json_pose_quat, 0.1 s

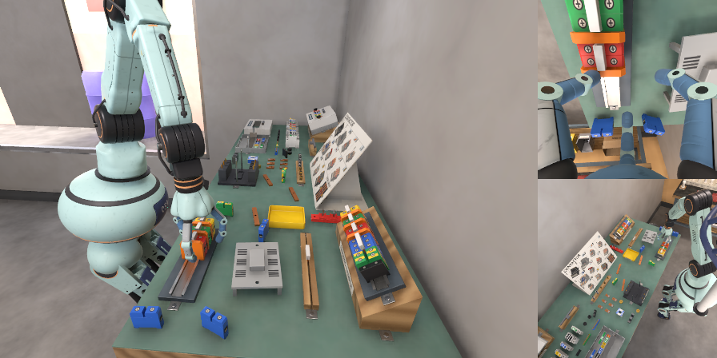R 250 -342 908, 4 -4 -100, 77 -63 6, 77, tips 0 -46 145, 41 24 147, -40 23 147. Base. Camera 369 -856 1328, 8 90 -44, 100 -8 1
{"arm": {"position": [0.250, -0.342, 0.908], "rotation": [0.029, 0.903, 0.429, 0.010], "gripper": 0.077, "thumb": [0.000, -0.046, 0.145], "index": [0.041, 0.024, 0.147], "middle": [-0.040, 0.023, 0.147]}, "base": [0.000, 0.000, 0.000]}

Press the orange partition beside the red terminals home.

{"arm": {"position": [0.252, -0.343, 0.889], "rotation": [0.035, 0.902, 0.429, 0.014], "gripper": 0.078, "thumb": [0.000, -0.047, 0.147], "middle": [-0.040, 0.024, 0.147]}}
